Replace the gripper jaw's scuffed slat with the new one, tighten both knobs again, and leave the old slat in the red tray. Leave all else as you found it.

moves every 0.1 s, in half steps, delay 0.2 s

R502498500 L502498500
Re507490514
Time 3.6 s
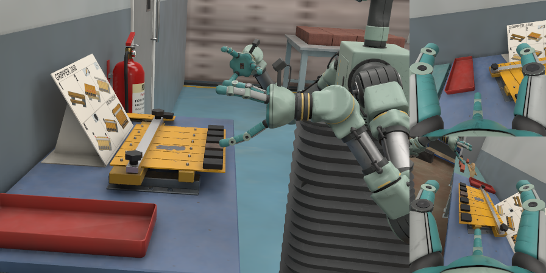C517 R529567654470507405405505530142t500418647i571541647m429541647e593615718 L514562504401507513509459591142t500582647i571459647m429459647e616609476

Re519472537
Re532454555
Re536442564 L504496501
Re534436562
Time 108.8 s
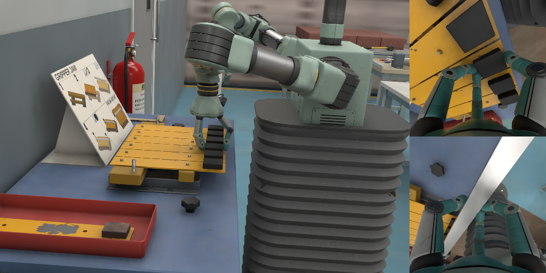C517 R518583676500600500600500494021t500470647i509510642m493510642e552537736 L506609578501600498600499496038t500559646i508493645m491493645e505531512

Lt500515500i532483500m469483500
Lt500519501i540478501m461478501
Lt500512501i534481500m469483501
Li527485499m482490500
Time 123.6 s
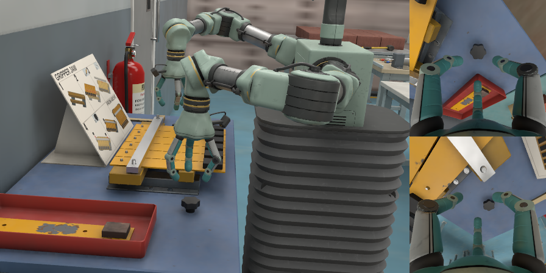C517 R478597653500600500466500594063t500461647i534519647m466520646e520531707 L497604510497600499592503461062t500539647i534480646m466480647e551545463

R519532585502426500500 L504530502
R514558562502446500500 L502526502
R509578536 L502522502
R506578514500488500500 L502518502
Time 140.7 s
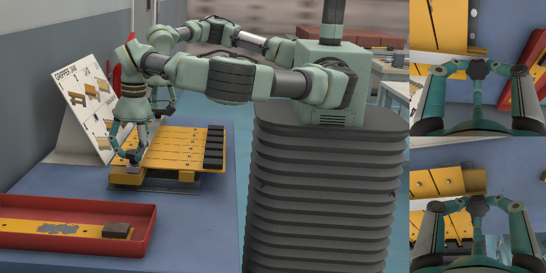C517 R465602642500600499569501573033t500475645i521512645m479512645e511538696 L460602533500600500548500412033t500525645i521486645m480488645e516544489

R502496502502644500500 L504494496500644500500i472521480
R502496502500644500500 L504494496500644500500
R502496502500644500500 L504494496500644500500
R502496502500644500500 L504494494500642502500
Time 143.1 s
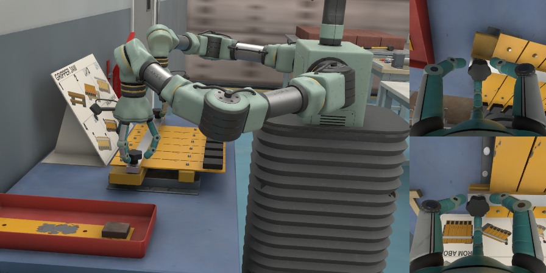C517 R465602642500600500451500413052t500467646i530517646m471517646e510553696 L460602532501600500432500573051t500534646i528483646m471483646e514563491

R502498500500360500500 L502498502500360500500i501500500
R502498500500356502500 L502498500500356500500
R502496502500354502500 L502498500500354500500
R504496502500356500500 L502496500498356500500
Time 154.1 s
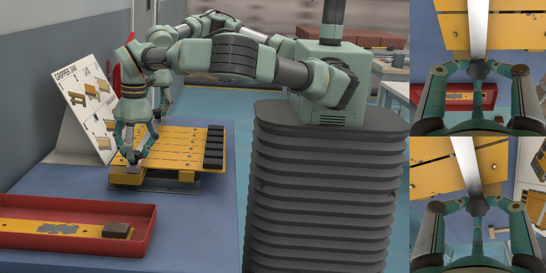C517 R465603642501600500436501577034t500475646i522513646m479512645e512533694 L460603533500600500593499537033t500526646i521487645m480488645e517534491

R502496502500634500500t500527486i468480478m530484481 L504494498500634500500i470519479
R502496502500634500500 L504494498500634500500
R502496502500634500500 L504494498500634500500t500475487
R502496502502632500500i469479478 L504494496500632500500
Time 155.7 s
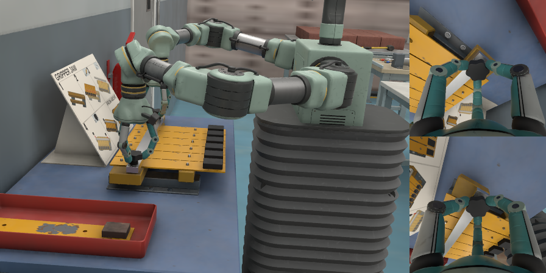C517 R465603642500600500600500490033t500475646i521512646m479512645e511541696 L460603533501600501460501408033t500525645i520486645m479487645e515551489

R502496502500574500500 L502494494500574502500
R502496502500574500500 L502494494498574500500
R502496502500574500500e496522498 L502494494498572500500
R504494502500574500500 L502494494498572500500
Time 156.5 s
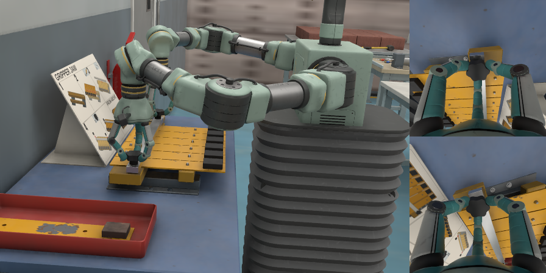C517 R465603642500600499559500419033t500476645i522512646m479512645e510546697 L460603533501600500405501467033t500525645i520486645m479488645e515557489

R504496502500576498500 L500494496498574500500m531515480
R504496502500576500500i467480477m527480481 L500494496498574502500
R506496502500576500500 L502494496500574502500i477525481m532514480e494530512
R506496502500576500500i465482477m524478482 L502494498500576502500
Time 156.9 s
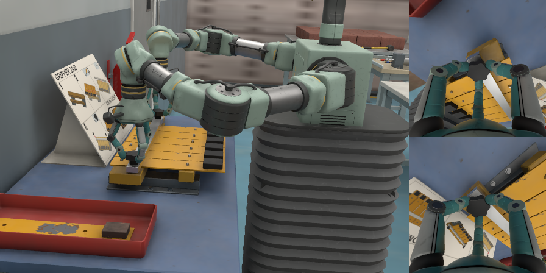C517 R465603642500600499516499401034t500475645i524510646m482514645e510548696 L460603533501600500401501513033t500525645i518485645m477489645e514561490

R508496502500576498500 L502494498500576500500i479526481m534512480
R508496502500576498500i463484477m523477483 L502494498498576500500
R508496502500576498500 L502494498498576502500e492504510
R508496500500576500500t501526486i463485477m522476482 L502494498498572502500i479527481m534511480
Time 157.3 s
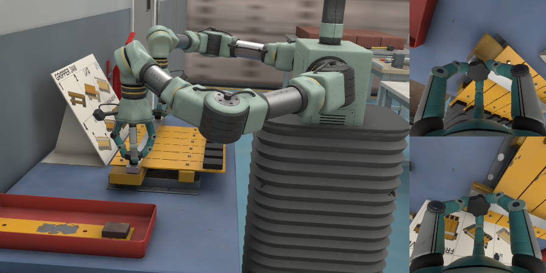C517 R464603642499600500480500402034t500475645i526508646m483515645e510550697 L460603532501600501412500547034t500526645i517485645m476490645e514564491

R506496500500576500500 L502492498500552502500
R506496500500574500500 L502494498500530500500
R506496500500554498500t501526486i462486477m522475482 Li480528481m535509479
hold
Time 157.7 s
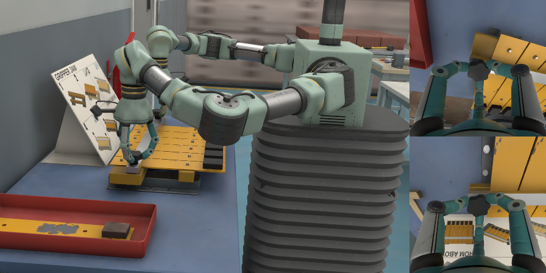C517 R465603642499600500442499419034t500475645i525509646m483515645e510553696 L460603532500600500436500577034t500526646i517485645m476491645e514565491

Rt501526486i461488476m520473482 Lt499475487i481529481m536508479
R508496498500506500500
Rt501526486i460489476m519472482 Lt499475487i482529481m537507479
hold
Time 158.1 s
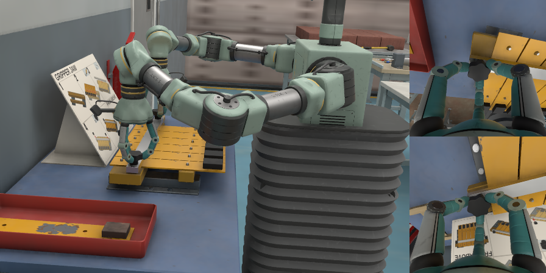C517 R465603642500600500425500433034t500475645i526508646m484515645e510554696 L460603532501600500439500579034t500526646i517486645m476491645e514565491

Rt501526486i460490476m518471482
Rt501526486i459490476m518470482 Lt499474488i482530481m537506480
Rt501526486
R506496498t501514494i479492491m510484493 Lt499474487i483531480m537506479
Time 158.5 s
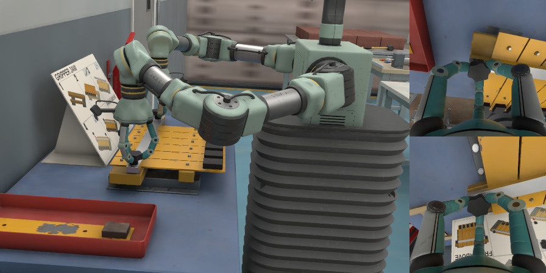C517 R465603642500600500425499433034t500475645i526509646m483515645e510554696 L460603532501600500439500579034t500527645i517486645m476491645e514565491

Rt500501500i500499500m501500500
Rt500499500i501500500m499501500
R506496498500500498500t500497500i502501500m498501500 Lt499474487m537505479
R506498498500496500500t500497500i502502500m497500500 Lt499474487i483531480
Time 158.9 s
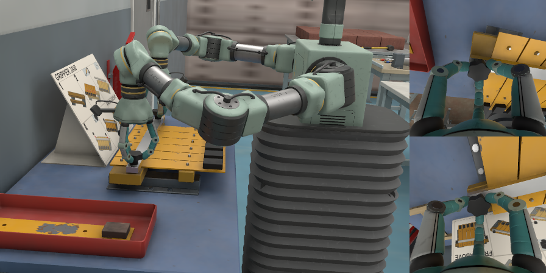C517 R465603642500600500425499434036t500475646i527509646m483516646e510554696 L460603532501600500439500579034t500527646i518486645m476491645e514565491

R504498498500490500500t500493500i504504500m492502500 Lt499474487m537505479
R504498500500476500500t500493500i503506500m490501500 Lt499474487i483532480
R502498500500458500500t500495500i501505500m490500500 Lt499474487m537505479
R502496500500432500500i500504500m495499501 Lt499474487
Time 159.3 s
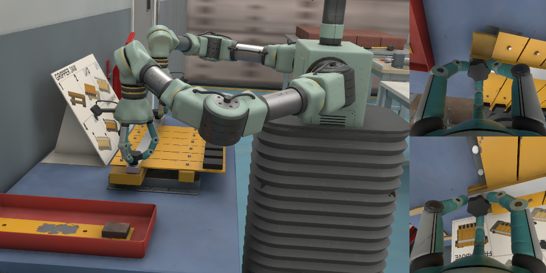C517 R465603642500600500426500433044t500470646i530511647m478518646e510554696 L460603532501600501439500579034t500527646i518487645m477490645e514565491

R502496500500408500500t500500501 Lt499474487
R502496500500388500500 Lt498474487i483532480m537505479
R502498500500378500500 Lt498474487
R502498500500374500500 Lt498474487m537504479
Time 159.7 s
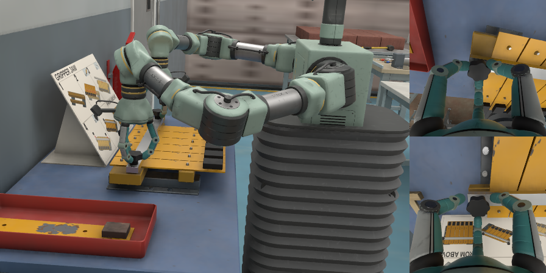C517 R465602642500600500451500413054t500465646i531517647m470518647e510552696 L461603532501600500439500579034t500527646i519487645m477490645e514565491

R502498500500374502500 Lt498474487
R502496500500374502500 Lt498474487
R502498500500374500500t500499500 Lt498474487i483533480
R502498500500374500500 Lt498474487
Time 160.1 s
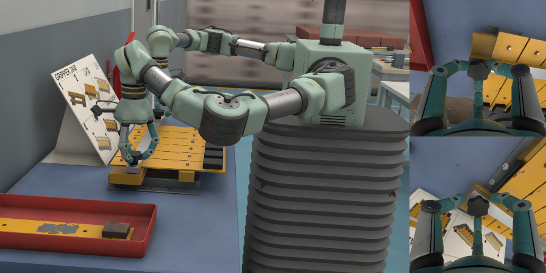C517 R465603642500600500518500402054t500466647i531517647m470518647e510547696 L461603532501600501439500579034t500527646i519487645m477489645e514565491

R502498500500374500500 Lt498474487
R502496500500394500500t500510500i492496500m508495500 Lt498474487
R504496500500426500500t500513500i489494500m511494500 Lt498474487
R504498500500462500500t500512500i489494500m511494500 Lt498474487
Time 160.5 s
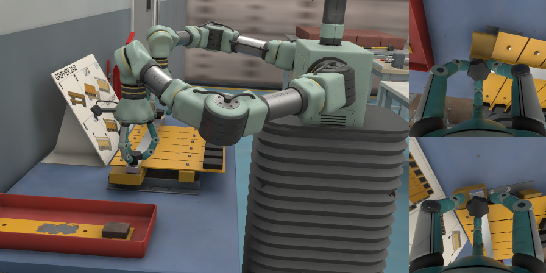C517 R465603642500600500578500438055t500465647i531517647m470518647e510544696 L461603532501600500439500579034t500527646i519488645m478489645e514565491

Rt500505497i494497497m508496496 Lt498474487
Rt500515492i482490490m521489488 Lt498474487m537504479
Rt500524486i472483481m531483479 Lt498474487
R502496500t500518492i480488489m524488487 Lt498474487
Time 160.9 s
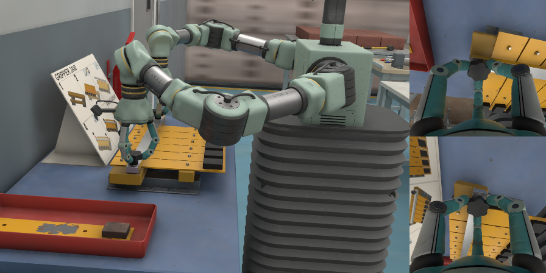C517 R465602642500600500594500466039t500473648i523514647m475514648e511542696 L461603532501600500439500579034t500527646i519488645m478489645e514565491

Rt500521490i476487486m527485485 Lt498474487
R502494500500504500500t500525488i471484482m531482481 L500492498498508502500t498474487
R502494500500524500500t500526486i470483480m532482478 L500492498500526502500t498474487
R502494500500548500500 L500494498500548502500t498474487
R504494502500566500500t500526487m532481479 L500494498500564500500t498474487
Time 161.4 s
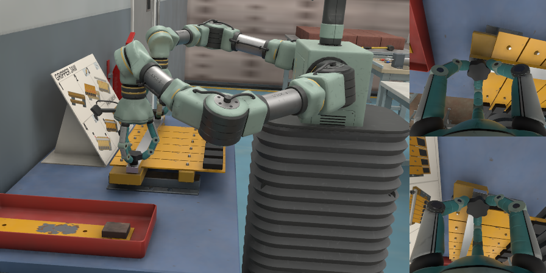C517 R465603642500600500594500467036t500474646i522512645m477513646e511542696 L461603532501600500439500579034t500527646i520488645m478489645e514565491

R504494502500576500500t500525487i467486480m529478480 L500494498498572500500t498474487
R506494504500580500500i464488479m526476481 L500494498498574500500t498474487
R506494504500578500500t500526487i462491479m523472481 L502494498498570502500t498474487
R502494502500564502500i464496481m523469480 L502494500500554502500t498474487m538503479
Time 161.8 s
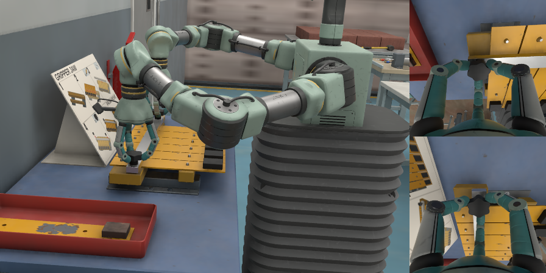C517 R465603642500600500581500441038t500474646i527507645m483519645e510543696 L460603532501600501462500592034t500527646i519488645m477489645e513567492

R502494500500548500500t500524488i464501482m522465478 Lt498474487m538502479
R502496498500484500500i464504482m519461478 L502498500500488500500t498474487
R502496498i463506483m518459478 Lt498473487m539501479
R502496498t501523488i463508483m517457478 Lt498474487
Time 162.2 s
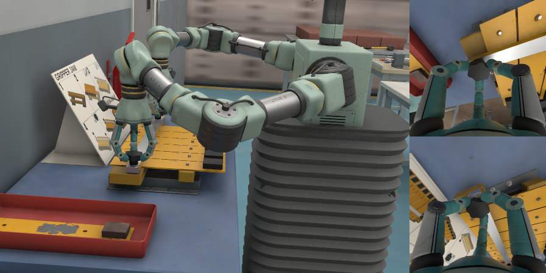C517 R465603642500600500554500416035t500477645i525500644m485525645e511545697 L460603532500600500489500599034t500527646i519487645m477491644e513569493

Rt501523488i464508483 Lt498474486i482533479
Rt501523488i464508483m520458477 Lt498474487m536503480
R500498496500512500500t501523488i464509483m520457476 Lt498474487
R500498496500534500500 Lt498474487
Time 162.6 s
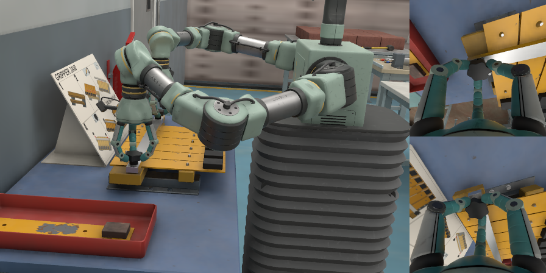C517 R466603643500600500565500424035t500477645i523503644m481522645e511545697 L461603532500600500478500598034t500527645i521488645m479488644e513568493

R500498496500556500500t501523488i464511483 Lt498474487
R500496496502570500500 Lt498474487
R500496496502570500500 Lt498474487
R500496496502558500500t501522488 Lt498474487
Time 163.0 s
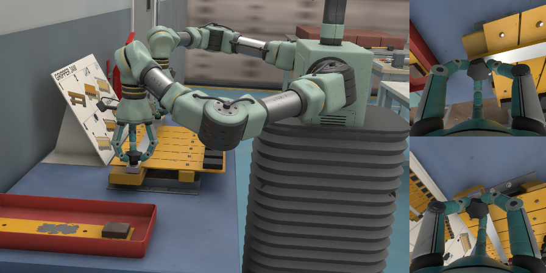C517 R466603643500600499556500417035t500477644i523501644m483524645e511545697 L461603532500600500478500598034t500527645i520488645m479488644e513568493

R502496496500544498500t501522488i461516483 Lt498474487
R504496496500534498500t502522488 Lt498474487
R504494496500530498500t502521489m515451475 Lt498474487
R506494494500528500500t502521489i459518483 Lt498474487
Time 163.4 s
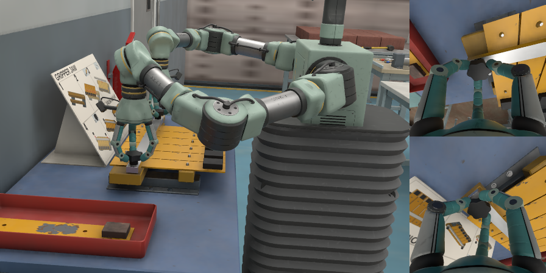C517 R465603643499600500527500404036t500478644i526496643m489527643e510547697 L460603533500600500479500598034t500527645i520488645m479488644e513568492

R506494494500536500500t502521489m512452477 Lt498474487
R508494496498550498500t502521489i458519482m510452478 Lt498474487
R508494496498558498500t502521489i457520483 Lt498474487m536504480
R508494494498552498500t502521489i457520483 Lt498474487
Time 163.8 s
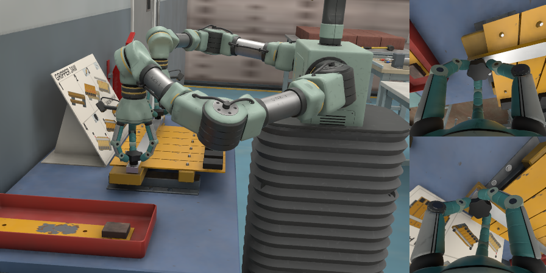C517 R465603643499600500513500401036t500478644i527493642m492527642e510547697 L460603533501600500479500598034t500527645i520488645m479488644e513568492

R508494492500542498500t502521489 Lt498474487
R510494492500534498500t503521489m504451481 Lt498474487
R510494492500532498500t503521489i457522483 Lt498474487
R510494492498530498500t503521489 Lt498474487
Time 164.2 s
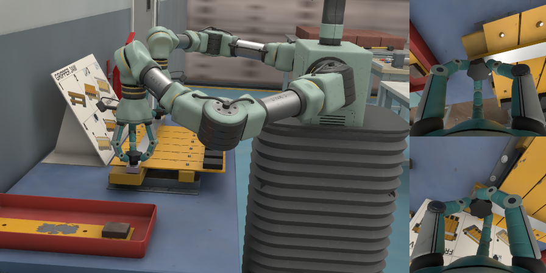C517 R464604643499600500485500401037t500478644i527490641m497528641e510549697 L460603533501600500479500598034t500527645i520488645m479488644e513568492

R510494492498530498500t503521489 Lt498474487
R500492496498528500500t503523488i463522486 Lt498474487
R498492496500526500500t503521488i466523487 Lt498474487
R496492496500526500500t503521488m506451481 Lt498474487
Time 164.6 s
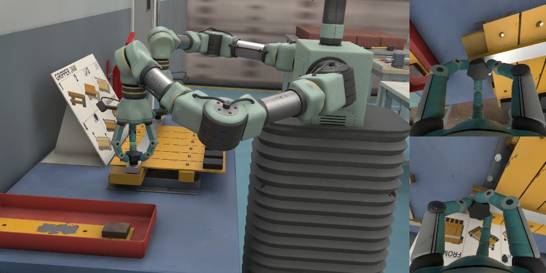C517 R466604643500600500471500404033t500479644i520490640m494529642e510550697 L461603532500600500479500598034t500527645i521488645m479489644e513568492

R496492496500524500500t503520489i468524489m505451482 Lt498474487
R496492496500524500500t503520489i469525489 Lt498474487
R496492498500532500500t503519489i471525490m503452483 Lt498474487
R496492498500548500500t502519489i472526491m503453484 Lt498474487
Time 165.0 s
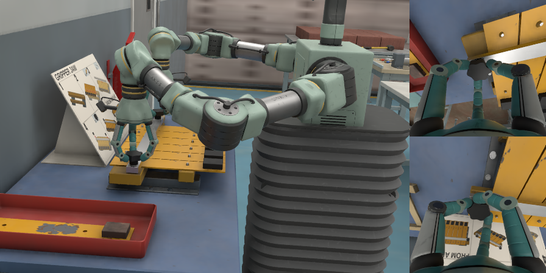C517 R466604642500600500457500410031t500480643i518489639m495528641e510551697 L461603532500600500479500598034t500527645i521488645m479489644e513568493

R494492498500562500500t502519490i473526492m502454485 Lt498474487
R494492500500572500500t502519490i475527494 Lt498474487
R494492502500566500500t500517492i483511495m506470490 Lt498474487
R494492504500546502500t500517492i485513496m504471491 Lt498474487
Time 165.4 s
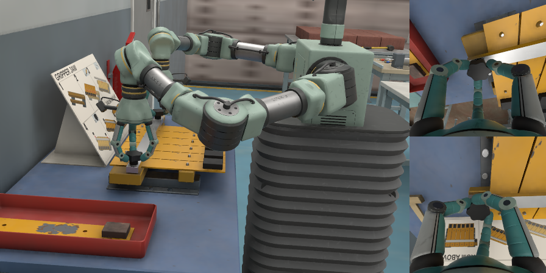C517 R466604642501600500440500420030t500479643i515487638m498527640e510552697 L461603532500600500479500598034t500527645i521488645m479489644e513568493

Rt500517492i487515497m502473492 Lt498474487
Rt500517492i489517499m499474494 Lt498474487
R496490506t500516493i491518501m497475496 Lt498474487
Ri492518501m496476496 Lt498474487m535504480
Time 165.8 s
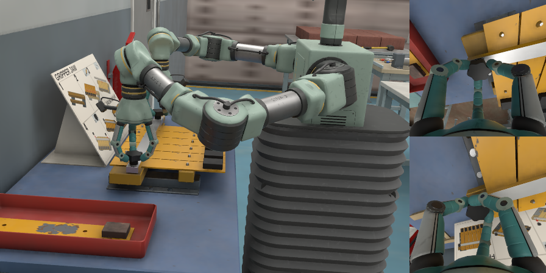C517 R466604641501600501421501438031t500476645i512484635m502525639e509554696 L461603532500600501479500598034t500527645i520489645m479489644e513568493

R502498502500500500500t500515494i492519502 L502498502500500500500t498474487
Lt498474487
Lt498474487
Rm497476496 Lt498474487
Rt500521492i488514500m503473494 Lt498474487
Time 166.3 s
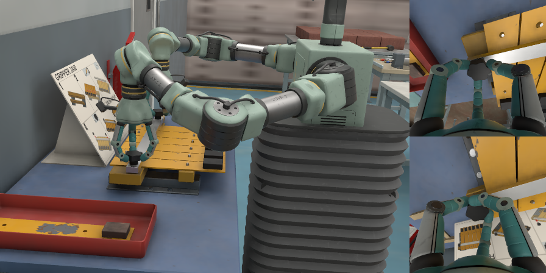C517 R466604641500600501422501437030t500475645i512485635m501525639e509554696 L461603532500600501477500597034t500527645i521489645m479488644e513568492

Lt498474487m534504481
Lt498474487
Rt500519492i493510500m505477494 Lt499484493i485521488m522506489
Rt500508496i502515505m496482499 Lt500497499i498504499m504500499
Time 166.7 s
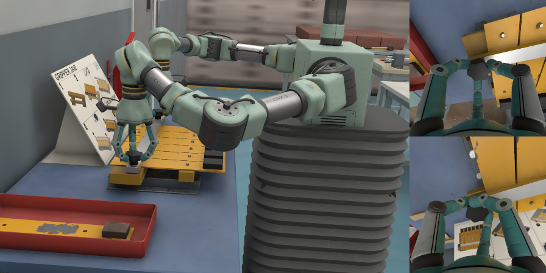C517 R467604641500600501422501438029t500477646i510486636m500526640e509554696 L461603532500600501476499597034t500527645i521489645m479488644e513568493

Rt500492500i517523510m481491505 Lt500501500i501500500m499499500
Rt500485500i525528510m471497506 Lt500502500i502499500m499498500
Rt500484500i526530508m466498506 Lt500503500i504499500m498497500
Rt500490500i516522503m467498504 Lt500506500i508497500m495495500
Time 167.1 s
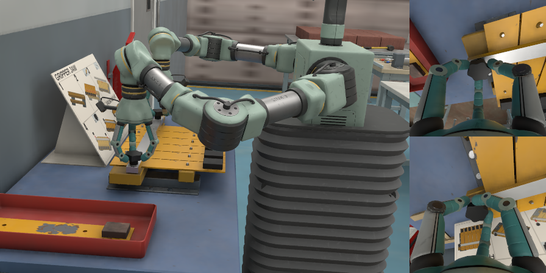C517 R467604640501600500421501438033t500473646i519493641m497526641e509554696 L460603532500600501478499597037t500529646i522487645m477489645e513568493

Rt500497500i504510501m478497501 Lt500509500i510494501m491492501
Rm494496500 Lt500506501m491493502
Ri497499500m502496500 Li505496501m494496502
Rm505497500 Lm498499501
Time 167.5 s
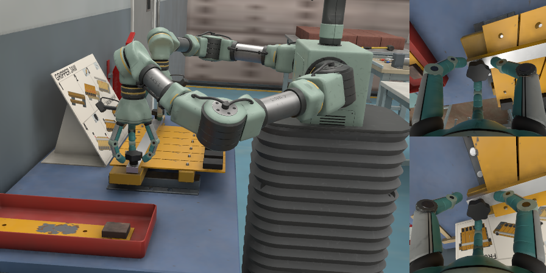C517 R466604642500600501421501439069t500460646i536521646m461523646e510554696 L460603533501600500479500598054t500537646i530483646m470483645e513568493

L502496500t500501500
hold
R502488502500502500500 L502488502500502500500i501500500
R498466504498508500500 L502470500498506500500
